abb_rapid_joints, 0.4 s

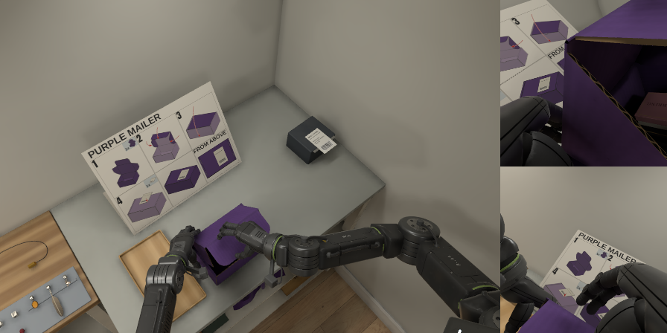R joints 53 23 -70 109 7 -57 74, 542 81 187, 34 43 -83, 85 23 47, 52, tips 12 8 105, 20 72 105, 5 72 105, -8 34 56, -18 33 50. L joints 54 41 -68 79 76 -33 8, 622 144 68, 4 -35 -94, -90 40 -18, 81, tips 13 10 103, 18 -90 104, 3 -90 105, -11 -90 102, -24 -88 85. Torso joints 761. Base. Camera 202 247 1101, 47 -30 -83, -50 -86 2
T_ROB_R: MoveAbsJ [53.4,22.5,-70.4,109.2,7.3,-57.0,73.7], vmax, fine, tool0;
T_ROB_R: g_MoveTo 51.6;
T_ROB_R: Set_thumb [12.3,7.7,104.7];
T_ROB_R: Set_index [20.1,71.7,105.2];
T_ROB_R: Set_middle [4.9,72.1,105.5];
T_ROB_R: Set_ring [-8.3,33.7,55.8];
T_ROB_R: Set_little [-17.6,33.0,50.5];
T_ROB_L: MoveAbsJ [54.4,41.3,-68.0,78.8,76.4,-32.6,7.9], vmax, fine, tool0;
T_ROB_L: g_MoveTo 80.6;
T_ROB_L: Set_thumb [12.8,10.4,103.0];
T_ROB_L: Set_index [17.6,-89.8,104.0];
T_ROB_L: Set_middle [3.3,-89.8,105.1];
T_ROB_L: Set_ring [-10.5,-89.9,102.3];
T_ROB_L: Set_little [-23.6,-88.3,85.5];
Set_torso [760.6];
Set_base [0.0,0.0,0.0];

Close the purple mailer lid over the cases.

T_ROB_R: MoveAbsJ [41.8,22.8,-70.6,106.7,-18.7,-46.6,80.1], vmax, fine, tool0;
T_ROB_R: g_MoveTo 52.1;
T_ROB_R: Set_thumb [13.3,6.7,104.7];
T_ROB_R: Set_index [20.3,71.4,105.2];
T_ROB_R: Set_middle [4.9,72.0,105.4];
T_ROB_R: Set_ring [-8.3,33.8,56.0];
T_ROB_R: Set_little [-17.3,33.1,50.5];
T_ROB_L: MoveAbsJ [54.4,41.3,-68.0,78.8,76.4,-32.6,7.8], vmax, fine, tool0;
T_ROB_L: Set_thumb [12.8,10.5,102.9];
T_ROB_L: Set_index [17.9,-89.1,104.4];
T_ROB_L: Set_middle [3.1,-90.1,105.2];
T_ROB_L: Set_ring [-10.6,-90.4,102.5];
T_ROB_L: Set_little [-23.6,-87.8,85.7];
Set_base [0.1,-0.2,0.0];
